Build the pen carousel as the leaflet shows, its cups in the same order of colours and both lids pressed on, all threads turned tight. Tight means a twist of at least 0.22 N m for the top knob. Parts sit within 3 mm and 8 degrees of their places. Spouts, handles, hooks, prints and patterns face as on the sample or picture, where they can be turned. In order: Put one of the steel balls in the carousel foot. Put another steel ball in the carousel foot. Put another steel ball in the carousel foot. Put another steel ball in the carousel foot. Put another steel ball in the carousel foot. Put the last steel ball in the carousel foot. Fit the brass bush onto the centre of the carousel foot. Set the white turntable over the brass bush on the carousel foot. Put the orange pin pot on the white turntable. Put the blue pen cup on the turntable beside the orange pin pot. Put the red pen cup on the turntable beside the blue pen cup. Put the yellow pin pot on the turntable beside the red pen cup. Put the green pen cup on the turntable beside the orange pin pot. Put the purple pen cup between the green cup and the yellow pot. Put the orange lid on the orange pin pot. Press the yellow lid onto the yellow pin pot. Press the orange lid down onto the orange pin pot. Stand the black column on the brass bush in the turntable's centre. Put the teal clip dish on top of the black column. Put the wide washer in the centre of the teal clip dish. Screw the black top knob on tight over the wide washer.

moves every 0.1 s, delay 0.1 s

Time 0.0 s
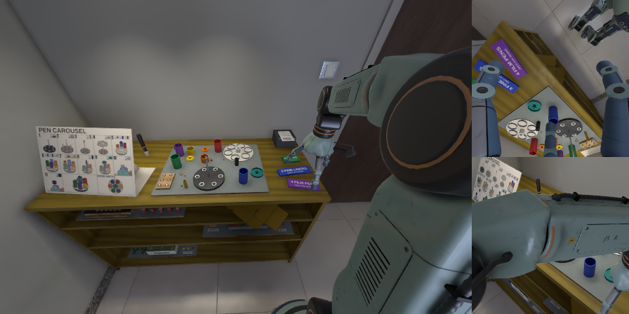C539 R567600356500600501407500462142t500418647i571541647m429541647e547515275

hold
B501501499
B503504498
B505508496
B508513494
B512516492
B514520491
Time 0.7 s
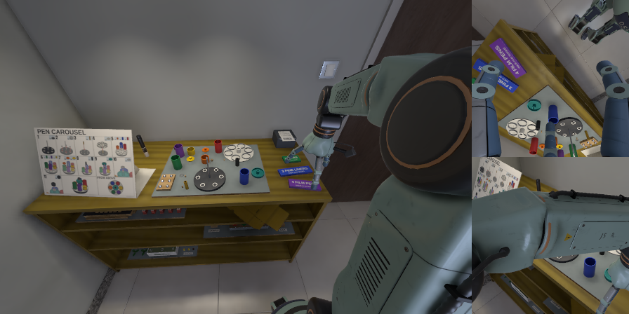C539 R567600356500600501407500462142t500418647i571541647m429541647e546515275

B517523489
B519527487
B520529486
B522531485
B524534484
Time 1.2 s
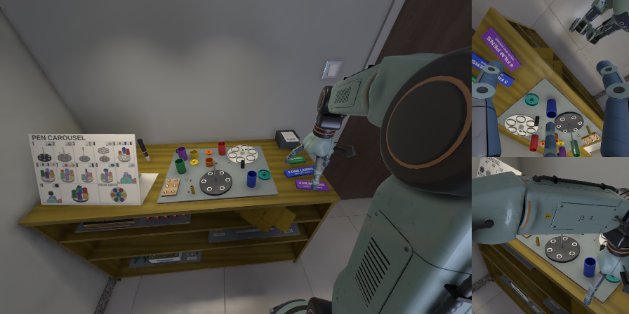C539 R567600356500600501407500462142t500418647i571541647m429541647e545515275

B525536483
B526537482
B527537482
B527537482
B527538482
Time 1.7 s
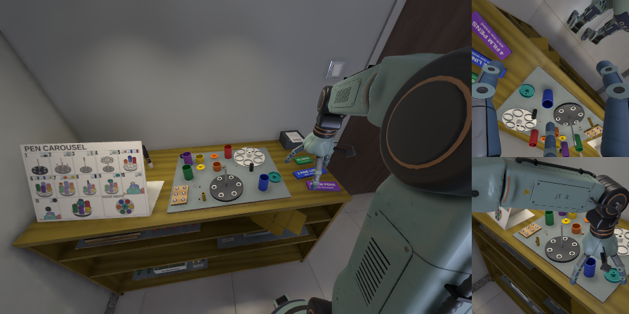C539 R567600356500600501407500462142t500418647i571541647m429541647e547515275

B527538481
B526537482
B525535483
B524533484
B522531485
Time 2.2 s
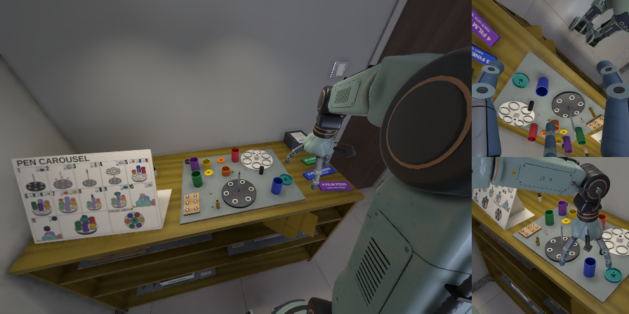C539 R567600356500600501407500462142t500418647i571541647m429541647e547515275

B520529486
B518526487
B516523489
B514519491
B511516493
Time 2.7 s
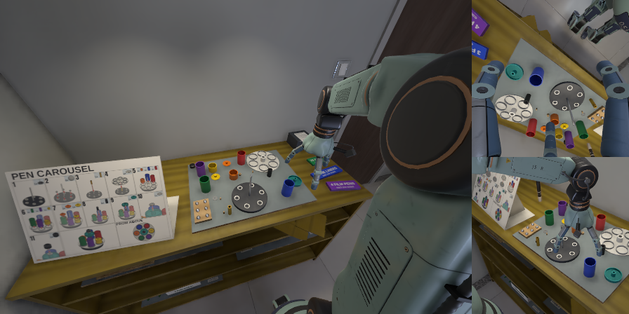C539 R567600356500600501407500462142t500418647i571541647m429541647e547515275

B508512494
B505508496
hold
B501501500
hold
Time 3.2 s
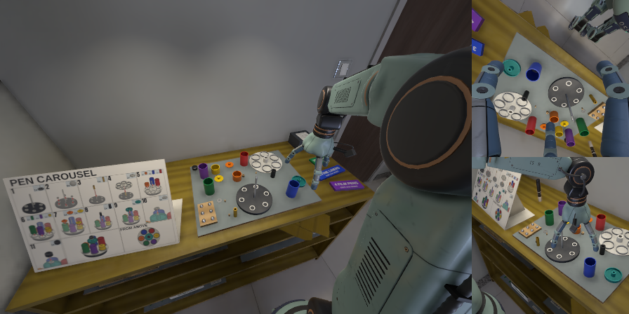C539 R567600356500600501407500462142t500418647i571541647m429541647e547515275

B501502499
B502503498
B503503498
B503504498
B503505498
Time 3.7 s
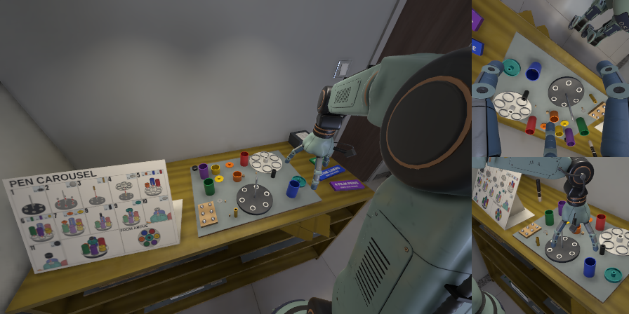C539 R567600356500600501407500462142t500418647i571541647m429541647e547515275

B503505498
B504506497
B505507497
B505507497
B505507496
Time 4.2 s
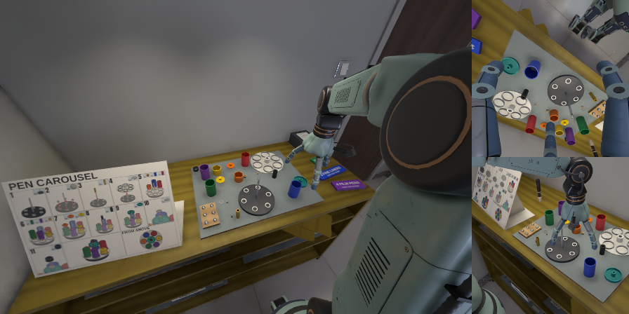C539 R567600356500600501407500462142t500418647i571541647m429541647e546515275

B505508496
B506508496
B506508496
B506509496
B506509496
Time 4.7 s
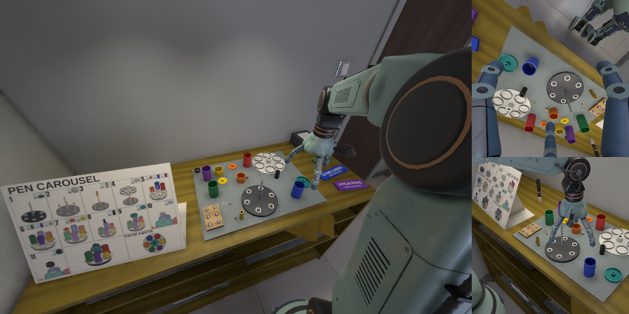C539 R567600356500600501407500462142t500418647i571541647m429541647e546515275

B506509496
B506509496
B506509496
B506508495
B506508495
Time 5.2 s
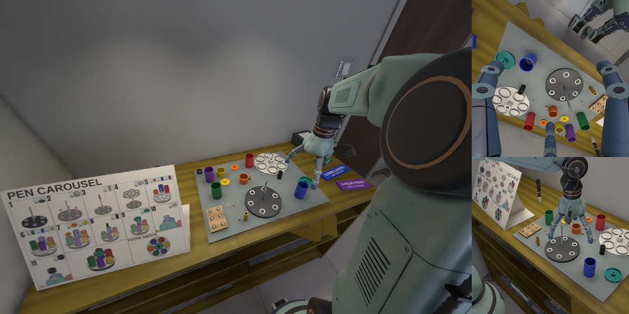C539 R567600356500600501407500462142t500418647i571541647m429541647e547515275

B506508496
B506508497
B505508497
B505508496
B505507496
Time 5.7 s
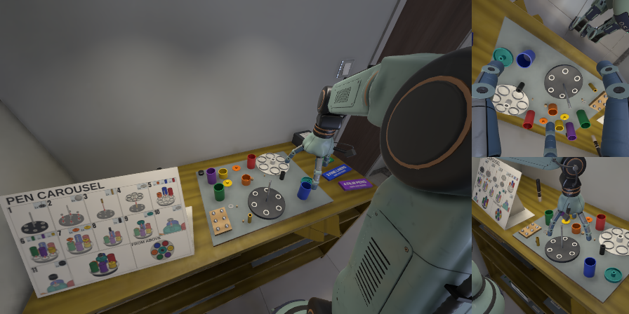C539 R567600356500600501407500462142t500418647i571541647m429541647e547515274

B504506497
B503505498
B503505498
B503504498
B503503498
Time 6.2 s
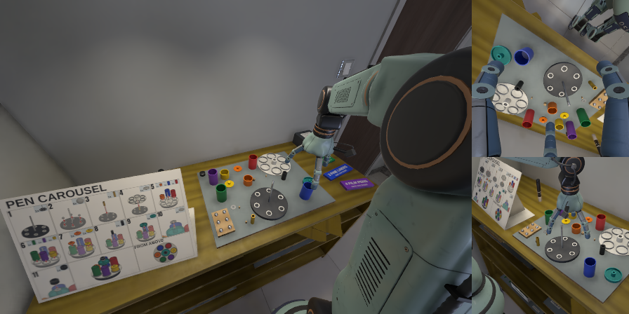C539 R567600356500600501407500462142t500418647i571541647m429541647e547515275

B502503499
hold
B501501499
hold
hold
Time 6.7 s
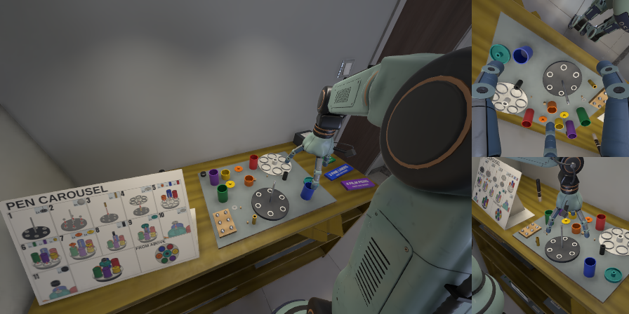C539 R567600356500600501407500462142t500418647i571541647m429541647e547515275

hold
hold
hold
hold
hold
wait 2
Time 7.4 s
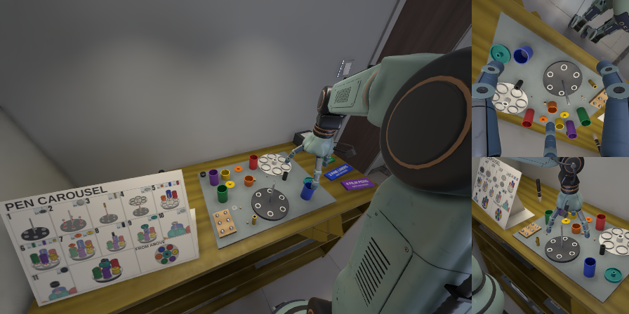C539 R567600356500600501407500462142t500418647i571541647m429541647e547515275

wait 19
R496496500t500507500i494497500m506497500
R491493499t500512500i490494500m510494500
R480496497t500511500i490494500m510494500
R469502496t500509499i491495499m509495499
R464507496t500506500i491495500m509495500
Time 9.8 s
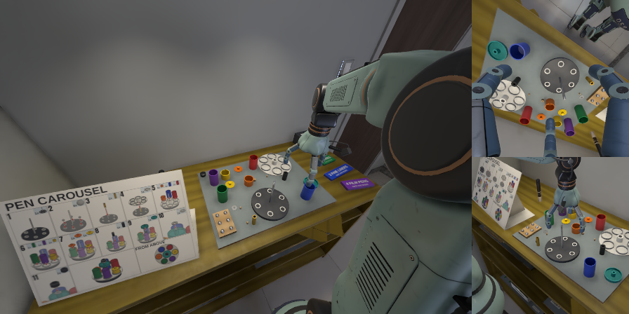C539 R559599355500600501407501463120t500432647i559534647m441534647e545514272

R465511496t500505500i490495500m510495500
R466514495t500505500i490494500m510494500
R467514496t500507500i490494500m510494500
R467515496t500508500i490494500m510494500
R467516496t500508500i490494498m510494498
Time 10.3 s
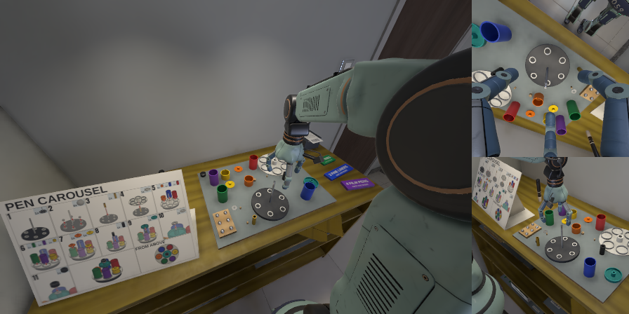C539 R542605353501600501407501462093t500441647i545526647m455526647e543514271

R468517496t500508500i490494494m510494494
R469517496t500509500i490494490m510494490
R468518496t500508500i489494488m511494488
R468518496t500512494i490494492m510494492
R469519496t500512490i491495496m509495496
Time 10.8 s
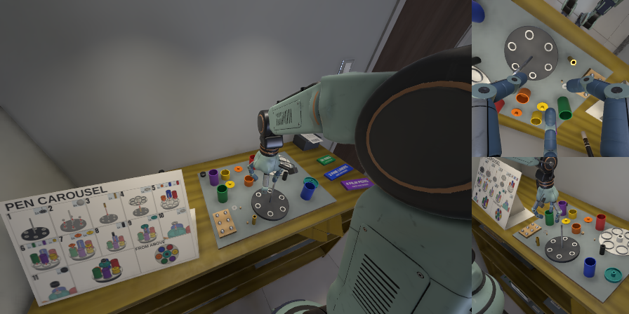C539 R523616351500600501407501463054t500456645i526515634m474515634e540515274

R470520496t500512488i492495499m508495499
R470521496t500511491i495497499m505497499
R470521496t500509496i496498500m504498500
R471522496t500507499i498499500m502499500
R472522496t500505500
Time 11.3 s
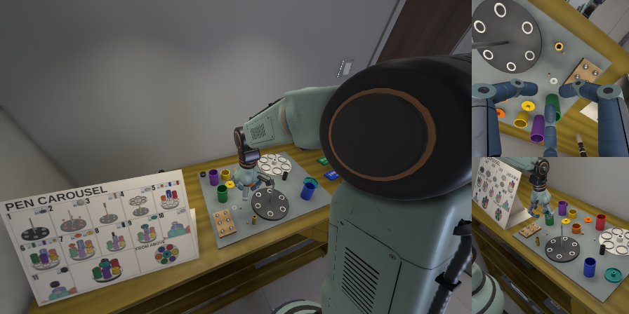C539 R508626349500600501407500463031t500473633i519511633m481511633e536517280

R472523496t500504500
R473524497t500504500
R475526497
R477527497
R480528497
